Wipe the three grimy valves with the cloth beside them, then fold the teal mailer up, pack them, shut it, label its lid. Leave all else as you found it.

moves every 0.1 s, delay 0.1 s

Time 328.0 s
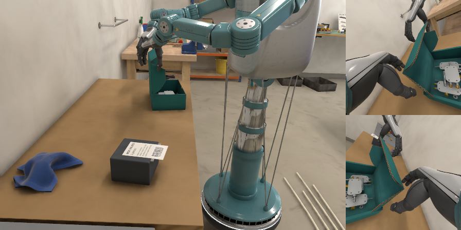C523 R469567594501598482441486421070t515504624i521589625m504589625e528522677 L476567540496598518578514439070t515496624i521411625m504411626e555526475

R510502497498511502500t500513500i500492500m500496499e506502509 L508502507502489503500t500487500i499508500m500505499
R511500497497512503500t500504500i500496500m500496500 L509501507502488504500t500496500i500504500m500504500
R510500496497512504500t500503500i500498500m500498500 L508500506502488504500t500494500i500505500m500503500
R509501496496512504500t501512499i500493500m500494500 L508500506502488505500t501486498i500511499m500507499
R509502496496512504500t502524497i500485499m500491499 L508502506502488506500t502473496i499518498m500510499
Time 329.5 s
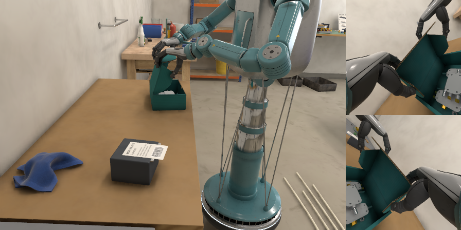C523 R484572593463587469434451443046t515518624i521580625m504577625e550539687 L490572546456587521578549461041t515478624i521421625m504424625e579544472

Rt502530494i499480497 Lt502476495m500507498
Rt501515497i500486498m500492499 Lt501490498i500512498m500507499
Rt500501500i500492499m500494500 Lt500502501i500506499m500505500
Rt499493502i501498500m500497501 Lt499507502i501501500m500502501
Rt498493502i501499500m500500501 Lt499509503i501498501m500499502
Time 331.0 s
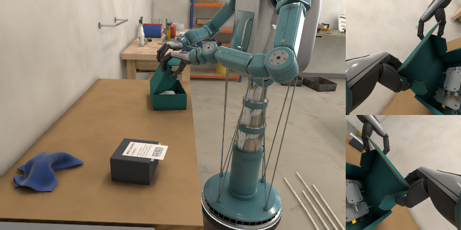C523 R489576593450579465445440442030t514524624i521572625m504567625e560545688 L495576546443579522568560458030t514475624i521428626m504433625e589549473

R513513503498497512500t501500500i500499500 L513513502498503512500t501500500
R513514503498497512500i500499500 L513514501498503511500i500501500
R513514502499497511500t499500500i500501500m500501500 L513514501498503511500t500501500i500499500m500499500
R513514502499498511500t500499500i500501500m500502500 L513514502497502511500t500501500m500498500
R512513502499499510500t500498500i500502500m500503500 L512512502497501510500t500502500i500498500m500497500
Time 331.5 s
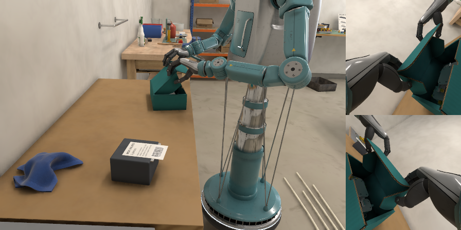C523 R495582594437567460462429441033t513523624i521573625m504569625e579556683 L501582547429567522552571452033t514477624i521427626m504432625e605558482

R509509502500499506500t501497500i500503500m500503500 L508508501t501503500i500498500m500497500
Rt501494500i500506500m500507500 Lt501506500i500495500m500493500
Rt502489500i500510500m500511500 L500501500t502511500i500490499m500489500
Rt503489500i500510499 L500501500500500500500t502512500i500489499
Rt503490500i500508499 Lt502510500i500491499
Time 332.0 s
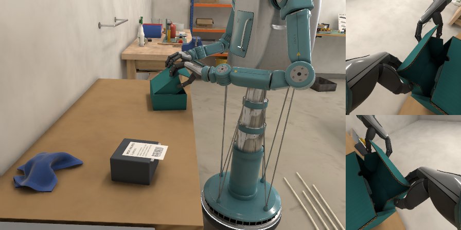C523 R497584595435565460465428440054t514513624i521584625m504579625e586559679 L503584547427565522550572452053t514487624i521417625m504421625e610560487

Lt502506500
Ri500501500
Rt500503500i500498501 Lt501499500i500503500
Rt500514500i500491501m500497500 Lt500493500i500505501m500501500
Rt501525497i500484500m500493499 L502496495t500481498i500512500m500505499
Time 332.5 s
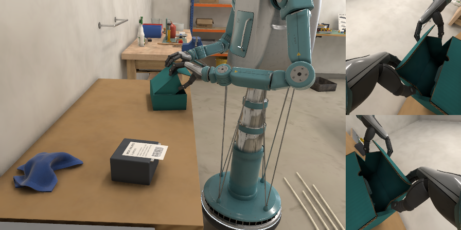C523 R497584595435565460465428440053t515514624i521585625m504580625e586559679 L503583547427565522550572452058t515490624i521414625m504420625e610560487

Rt502533493i500477497m500490498 L507488484501499498500t501470495i500519499m500509498
Rt502520496i500484498m500494499 L508484482501497494500t501476496
Rt501507499i500489498m500494499 L505485489502494489500t500510502i500496501m500496501
Rt500497502i500494500m500496501 L502488497503492485500t499522503i500488501m500491502
Rt499495502i500495500 L502490501503491483500e475485480
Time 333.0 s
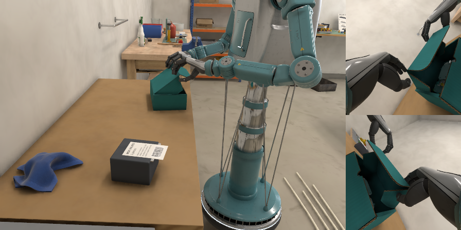C523 R497583595435565460465428440025t516532622i521573625m504569624e586559679 L506577541438576518566563459048t515483624i521420625m504420625e607553475

Rt499495502i500497500 L503490502502491483500t499506500i500499500m500499500e474488486
L503490502502491483500t500504500i500498500m500498500e476493493
Rt501498501 L502490502503492482500t500503500i500498500m500498500e477497499
Ri500498500 L502490502503492482500e476500503
Rt501499501 L502490502502491483500i500498500m500498500e476501506
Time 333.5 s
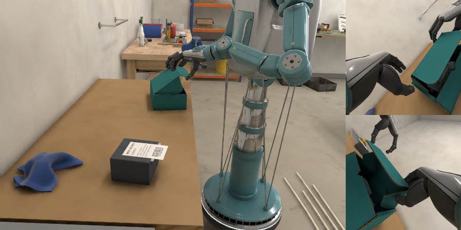C523 R497584595435565460465428440029t515526624i521573625m504568624e586559679 L508573542460591513586542472057t515489624i521417625m504417625e594550472

Rt501499500i500499500m500500501 L502491502502491483500t500501500e475502509
L502491502502491483500t500501500i500498500m500498500e474502510
L502491502503491483500t500501500i500499500
Rt501500500 L501491502503491483500t500502500i500499500
Ri500499500 L500492503503491482500i500499500
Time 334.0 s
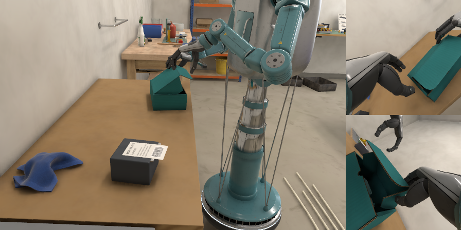C523 R497584595435565460465428440031t514525624i521573625m504569625e586559679 L510569543487598513598515488061t515491624i521415625m504415625e581551478

Rt501500500 L499494510502493485500
L497496521501496491500
L495498531500498496500
L493500537
L492505537
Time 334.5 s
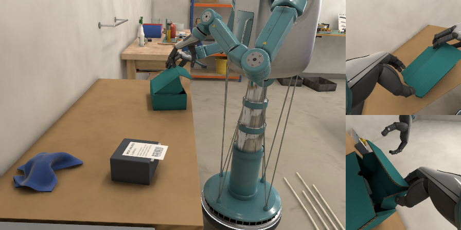C523 R497584595435565460465428440032t514524624i521574625m504569625e586559679 L509567555501599514600499495062t515492624i521415625m504415625e568553492

L491511534
R495495506500500499500m500501500 L492514528
R488484517501500497500 L493514522
R482481518504500493500 L495512514500500501500
R481489509507501488500t500496500m500504500 L497510506500499503500
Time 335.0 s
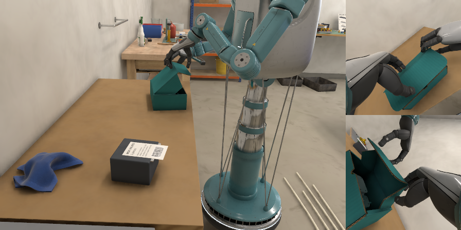C523 R493579600438569462461431439032t515525624i521573625m504569625e577551688 L506573568501599513600500495062t515492624i521415625m504415625e565555503

R481498502509501484500t500491500i500505500m500509500 L499507501501500504500
R481503499510501483500t500488500i500508500m500511500
R480505499511501483500t500491500 L501501499500500501500
R480505497511501482500 Lt500499500
R480504497510501482500
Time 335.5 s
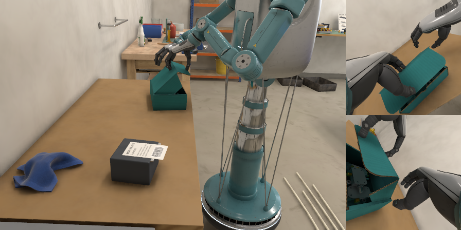C523 R483581600465591478441460430053t515513624i521580625m504581625e548532692 L505575569497599514600504496063t515492624i521414625m504415625e567556503

R480503496510500483500 Li500501500
R480504495510500483500
R480504495510501482500
R478506490509501484500
R473509482506501489500e471487461 Lt500499501
